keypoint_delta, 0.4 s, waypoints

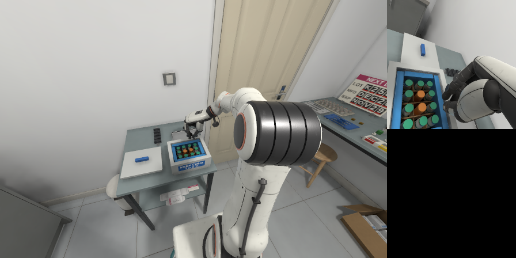R -8 541 567, -11 99 2, -94 -11 32, 0, tips 21 56 176, 34 76 178, 9 78 177, -14 58 88, -30 56 80. Base. Camera 710, 0 65 76, 100 0 0

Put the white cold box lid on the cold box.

R344533462528501470497500527t500485501i500516499m500514501r500499506l500499505 B500500500
